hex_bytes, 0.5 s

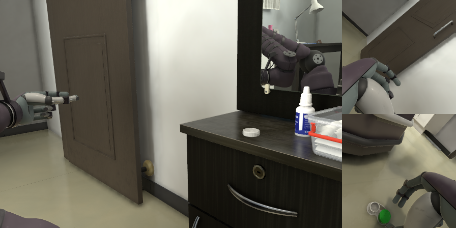R -273 734 620, -4 100 -2, -97 -3 23, 40, tips 15 15 139, 23 70 141, 6 70 141, -9 32 70, -22 32 63. L -277 123 821, 83 0 55, 55 0 -83, 47, tips 15 2 139, 15 -85 141, 7 -35 80, -9 -32 70, -22 -32 62. Camera 789, -1 21 98, 100 4 0

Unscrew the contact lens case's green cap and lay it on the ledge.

80E810858800800800B5F7FD8567FA8007CF7F38007D17F28017FE7E580080080080080180080080080096F800800800800800800800800800800800800800800800
